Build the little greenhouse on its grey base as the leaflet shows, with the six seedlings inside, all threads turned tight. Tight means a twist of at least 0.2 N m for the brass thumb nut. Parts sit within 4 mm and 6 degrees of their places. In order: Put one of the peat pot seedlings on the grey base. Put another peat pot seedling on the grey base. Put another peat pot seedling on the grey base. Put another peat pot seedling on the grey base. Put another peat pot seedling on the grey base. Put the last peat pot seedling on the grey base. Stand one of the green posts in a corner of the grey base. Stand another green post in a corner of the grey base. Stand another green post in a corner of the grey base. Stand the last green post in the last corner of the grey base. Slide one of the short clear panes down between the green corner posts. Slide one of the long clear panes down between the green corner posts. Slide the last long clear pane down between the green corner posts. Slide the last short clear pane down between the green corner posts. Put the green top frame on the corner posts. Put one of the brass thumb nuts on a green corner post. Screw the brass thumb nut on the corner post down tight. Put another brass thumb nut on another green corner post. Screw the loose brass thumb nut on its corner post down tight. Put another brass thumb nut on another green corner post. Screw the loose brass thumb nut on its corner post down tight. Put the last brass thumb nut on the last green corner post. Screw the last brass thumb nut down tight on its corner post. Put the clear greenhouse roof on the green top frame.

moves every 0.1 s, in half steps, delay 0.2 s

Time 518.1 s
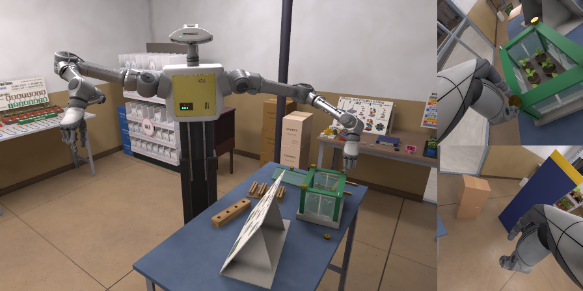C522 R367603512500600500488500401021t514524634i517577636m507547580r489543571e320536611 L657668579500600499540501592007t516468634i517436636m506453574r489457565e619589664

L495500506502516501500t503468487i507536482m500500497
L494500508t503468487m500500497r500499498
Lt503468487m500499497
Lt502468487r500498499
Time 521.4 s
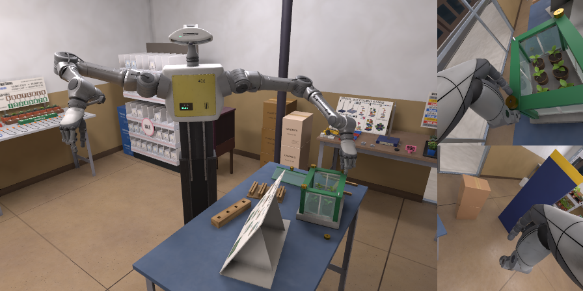C522 R367603512500600500488500401021t514524634i517577636m507547580r489543571e320536611 L655668580500600500508500600020t514475634i516423635m507453579r489456571e618579672

L504496497497498501500
L505496496
hold
hold
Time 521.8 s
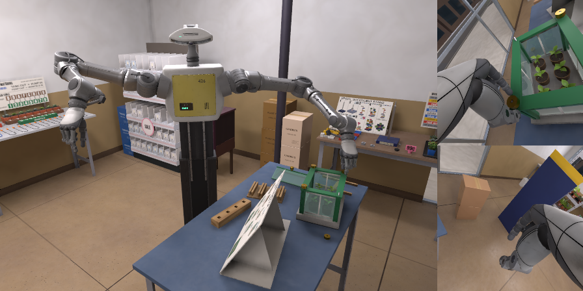C522 R367603512500600500488500401021t514524634i517577636m507547580r489543571e320536611 L656667579500600499507501600020t514475634i517424635m507453580r489456571e618580672

hold
L498500504t500499500
L498502504t501496500i500504500
L499502502
Lt501496500i500504500
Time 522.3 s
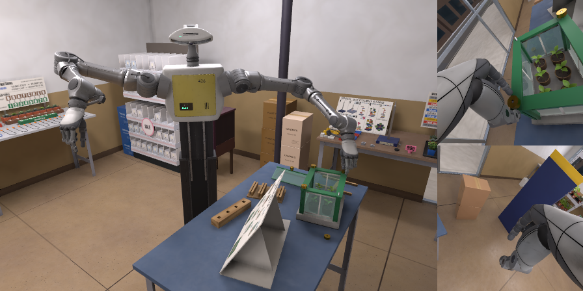C522 R367603512500600500488500401021t514524634i517577636m507547580r489543571e320536611 L656668580500600499507501600019t515474634i517424635m507453580r489456571e618581672

Lt501496500i500505500
hold
Lt501496500i500505500
Lt500501500i500505500
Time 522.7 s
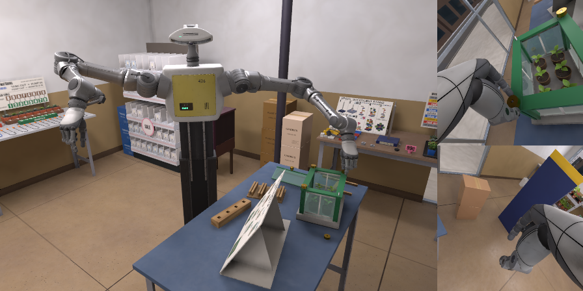C522 R367603512500600500488500401021t514524634i517577636m507547580r489543571e320536611 L657668579500600499507501600011t515469634i517430636m507453580r489456571e618581672

Li500503500
L499498502500502500500t501488497i502512496m500500499r500500499
L499500502500514500500t503474491i504524490m500500496r500500497
L498500504500526500500t504465486i506533484
L498498504500528500500t504466486r500500497
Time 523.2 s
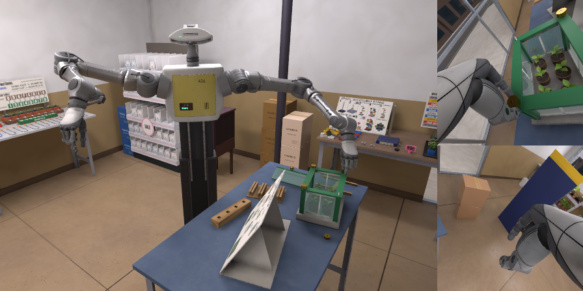C522 R367603512500600500488500401021t514524634i517577636m507547580r489543571e320536611 L657668579500600499509501600009t515469634i517433635m507453580r489456571e618582671

L499498502500528500500t503467486m500500497r500500497
L499498502500528500500t503467487m500500497r500500497
L499498502500526500500t503467487m500500497r500500497
L497498501502516501500t503467487m500500497r500499497
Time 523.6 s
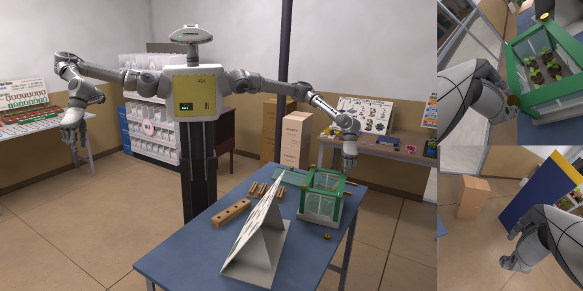C522 R367603512500600500488500401021t514524634i517577636m507547580r489543571e320536611 L657668579500600499531501595008t516467634i517433635m507453575r489456566e618588668

Lt503468486m500500497r500499497
Lt503468486m500500497r500499497
L493498505t503468486m500500497
L496496503500500500500t503468487m500500497r500499498
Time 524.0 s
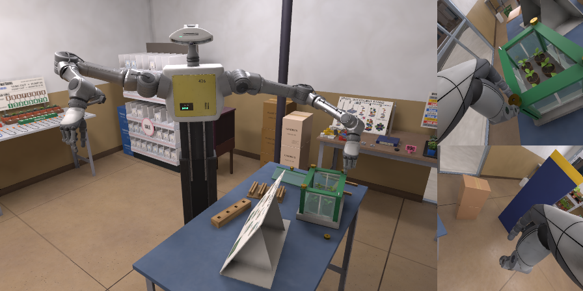C522 R367603512500600500488500401021t514524634i517577636m507547580r489543571e320536611 L657668579500600499538501593006t516466634i517434635m507453571r489455562e618589666

Lt503468487m500499498
Lt503468487m500499498r500498499
Lt503468486
L496496503500500500500t503468486
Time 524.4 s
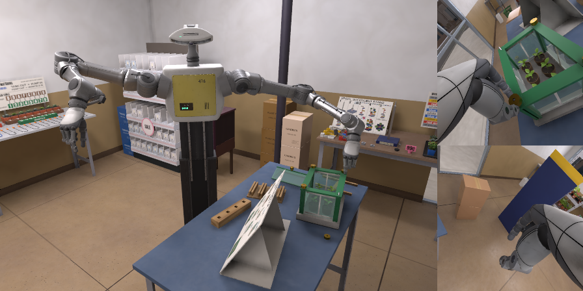C522 R367603512500600500488500401021t514524634i517577636m507547580r489543571e320536611 L657668579500600499539501592007t516466634i517434635m507452568r489453560e618589666

Lt503468486
Lt503468487
Lt503469487
Lt502470488i505530486
L496498503t501485495i502515495
L493500505t500500499i499500500
Lt500501500i499500500
L495500506503500499500i500499500
L493498505t500499500
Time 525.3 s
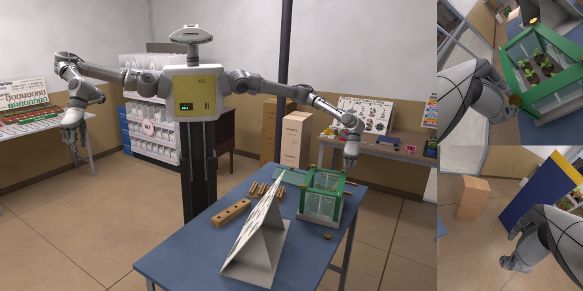C522 R367603512500600500488500401021t514524634i517577636m507547580r489543571e320536611 L657668579500600499539501592009t516468634i517433635m507452567r489453560e618589666

L490496506t500500499i501500500
L490494506500516500500t499504500i500496500m500500501r500501501
L494496503500542500500t499506500i500493500m500501505r500502505
L499498502500558500500t499506500i500493499m500500507r500503507
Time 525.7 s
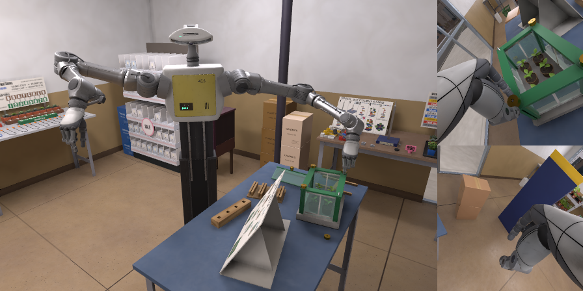C522 R367603512500600500488500401021t514524634i517577636m507547580r489543571e320536611 L656667580500600500540500592012t515469634i517430636m507452568r489453560e618589666

L500498500500562500500t500503501i500496500m500499508r500503507
L500496500500546500500i500499500m500500507r500501506
L499496502502522501500i500501500m500501505
Lt500499500m500500502r500500503
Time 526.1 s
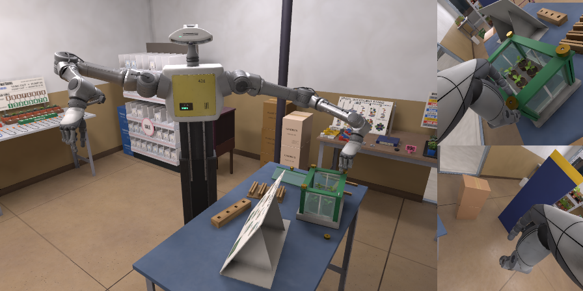C522 R367603512500600500488500401021t514524634i517577636m507547580r489543571e320536611 L656667580500600499574501568022t514475634i517423635m507452575r489457568e620593654

Lm500500502
hold
hold
hold
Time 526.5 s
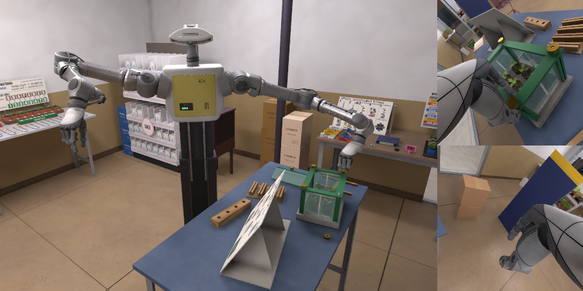C522 R367603512500600500488500401021t514524634i517577636m507547580r489543571e320536611 L656667580500600499577501564020t514474634i517424635m507452579r489457571e620593653

L499498497
hold
hold
Lt500499500i499499500
